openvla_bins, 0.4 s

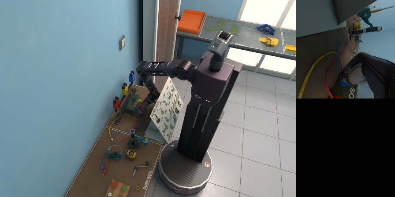R -76 103 1700, -60 36 71, -33 70 -63, 0, tips 13 32 103, 14 47 104, 5 37 60, -8 34 54, -18 33 48. Base. Camera 1373, 2 -67 -74

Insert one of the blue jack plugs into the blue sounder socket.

122 127 130 128 128 128 0 129 129 127 128 128 128 128 128 126 128 128 126 128 128 127 128 128 128
